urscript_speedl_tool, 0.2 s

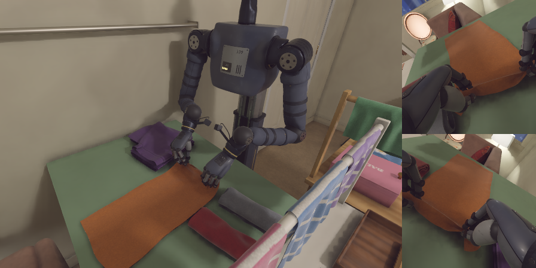R -53 588 714, 17 97 -17, -71 0 -71, 0, tips 16 36 125, 20 51 126, 3 50 125, -13 47 121, -28 49 109. L 46 588 615, -18 97 17, 71 0 71, 3, tips 17 -42 123, 21 -60 125, 4 -60 125, -13 -56 121, -28 -58 109. Base. Camera 1441, 1 53 85, 100 -3 0

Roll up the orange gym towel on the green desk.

speedl(in_tool([0.000, 0.000, 0.000, 0.00, 0.00, 0.00]), a=5) # right
rq_move(255) # right
set_thumb([0.000, 0.000, 0.000]) # right
set_index([0.000, 0.000, 0.000]) # right
set_middle([0.000, 0.000, 0.000]) # right
set_ring([0.000, 0.000, 0.000]) # right
set_little([0.000, 0.000, 0.000]) # right
speedl(in_tool([0.001, -0.002, 0.003, 0.00, 0.00, 0.00]), a=5) # left
rq_move(255) # left
set_thumb([0.000, 0.000, 0.000]) # left
set_index([0.000, 0.000, 0.000]) # left
set_middle([0.000, 0.000, 0.000]) # left
set_ring([0.000, 0.000, 0.000]) # left
set_little([0.000, 0.000, 0.000]) # left
set_base([0.000, 0.000, 0.00])
